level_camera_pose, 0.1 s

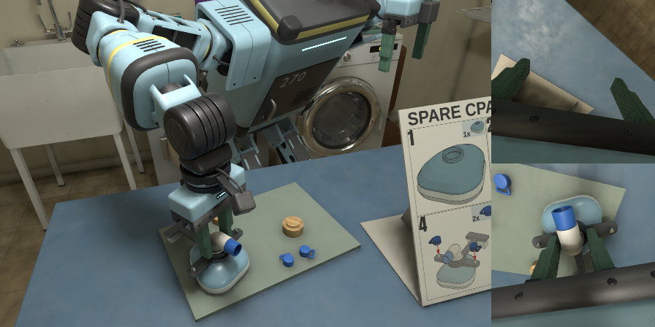R -65 415 403, 1 100 0, -63 1 -78, 36. L 315 239 733, 0 100 0, 79 0 61, 110. Camera 495, -2 55 83, 100 4 0
R484604351501600500437501422036 L579560433500600500579500561110

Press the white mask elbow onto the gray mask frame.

hold
